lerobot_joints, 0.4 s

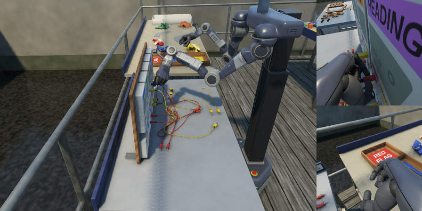R joints 87 37 -44 108 45 -80 40, 458 -466 244, 49 38 -79, 64 -76 3, 14, tips 17 27 106, 17 68 108, 6 43 74, -10 41 66, -21 39 60. L joints -17 53 -9 58 -42 -99 116, 663 148 192, 53 6 -85, 6 -100 -4, 3, tips 15 -36 105, 18 -63 108, 6 -45 63, -10 -44 56, -22 -42 51. Torso joints 613. Base. Camera 561 1380 809, 5 -85 -53, -100 -4 -3
{"right_j1.pos": 87.5, "right_j2.pos": 37.0, "right_j3.pos": -44.2, "right_j4.pos": 108.0, "right_j5.pos": 45.4, "right_j6.pos": -79.5, "right_j7.pos": 40.0, "right_grip.pos": 14, "right_thumb_x.pos": 17.2, "right_thumb_y.pos": 26.9, "right_thumb_z.pos": 106.0, "right_index_x.pos": 17.2, "right_index_y.pos": 67.5, "right_index_z.pos": 107.6, "right_middle_x.pos": 6.5, "right_middle_y.pos": 43.4, "right_middle_z.pos": 74.4, "right_ring_x.pos": -9.8, "right_ring_y.pos": 40.6, "right_ring_z.pos": 65.8, "right_little_x.pos": -21.5, "right_little_y.pos": 38.9, "right_little_z.pos": 59.5, "left_j1.pos": -17.4, "left_j2.pos": 52.8, "left_j3.pos": -9.4, "left_j4.pos": 57.6, "left_j5.pos": -42.0, "left_j6.pos": -99.1, "left_j7.pos": 116.3, "left_grip.pos": 3, "left_thumb_x.pos": 15.3, "left_thumb_y.pos": -35.8, "left_thumb_z.pos": 105.1, "left_index_x.pos": 17.8, "left_index_y.pos": -63.1, "left_index_z.pos": 108.0, "left_middle_x.pos": 6.4, "left_middle_y.pos": -45.0, "left_middle_z.pos": 62.7, "left_ring_x.pos": -10.1, "left_ring_y.pos": -43.5, "left_ring_z.pos": 55.7, "left_little_x.pos": -21.7, "left_little_y.pos": -41.7, "left_little_z.pos": 50.8, "t1.pos": 613.3, "forward.pos": 0.0, "left.pos": 0.0, "turn_left.pos": 0.0}

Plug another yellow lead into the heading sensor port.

{"right_j1.pos": 87.6, "right_j2.pos": 37.0, "right_j3.pos": -44.2, "right_j4.pos": 108.1, "right_j5.pos": 45.4, "right_j6.pos": -79.6, "right_j7.pos": 40.0, "right_grip.pos": 14, "right_thumb_x.pos": 17.2, "right_thumb_y.pos": 26.7, "right_thumb_z.pos": 106.0, "right_index_x.pos": 17.1, "right_index_y.pos": 68.1, "right_index_z.pos": 108.4, "right_middle_x.pos": 6.5, "right_middle_y.pos": 43.4, "right_middle_z.pos": 74.6, "right_ring_x.pos": -9.8, "right_ring_y.pos": 40.7, "right_ring_z.pos": 65.8, "right_little_x.pos": -21.3, "right_little_y.pos": 38.9, "right_little_z.pos": 59.6, "left_j1.pos": -17.9, "left_j2.pos": 50.2, "left_j3.pos": -10.3, "left_j4.pos": 70.6, "left_j5.pos": -43.6, "left_j6.pos": -107.9, "left_j7.pos": 109.9, "left_grip.pos": 16, "left_thumb_x.pos": 16.2, "left_thumb_y.pos": -25.8, "left_thumb_z.pos": 107.0, "left_index_x.pos": 16.9, "left_index_y.pos": -69.0, "left_index_z.pos": 107.4, "left_middle_x.pos": 6.4, "left_middle_y.pos": -43.2, "left_middle_z.pos": 71.2, "left_ring_x.pos": -10.0, "left_ring_y.pos": -41.0, "left_ring_z.pos": 60.9, "left_little_x.pos": -21.8, "left_little_y.pos": -39.5, "left_little_z.pos": 56.0, "t1.pos": 613.3, "forward.pos": 0.0, "left.pos": 0.0, "turn_left.pos": 0.0}
